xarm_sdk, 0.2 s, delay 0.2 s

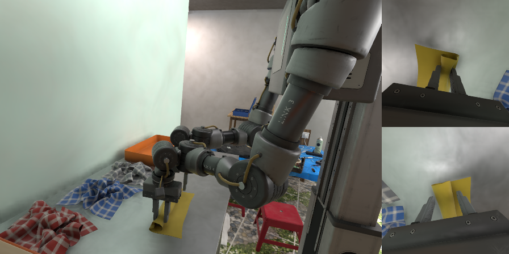R 430 -50 39, 0 0 -100, -100 -8 0, 53. L 416 136 27, 0 0 -100, 100 8 0, 23. Base. Camera 201 670 452, 25 -94 -21, -96 -27 8
right.set_servo_cartesian([430.1, -50.2, 39.4, -179.9, -0.1, -85.5])
right.set_gripper_position(412)
left.set_servo_cartesian([416.3, 135.8, 27.5, -180.0, 0.1, 94.6])
left.set_gripper_position(177)
base.move(0.0, 0.0, 0.0)

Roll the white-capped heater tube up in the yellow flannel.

right.set_servo_cartesian([430.1, -49.6, 27.8, -179.8, -0.1, -85.6])
left.set_servo_cartesian([416.4, 135.9, 27.2, -180.0, 0.1, 94.6])
left.set_gripper_position(160)
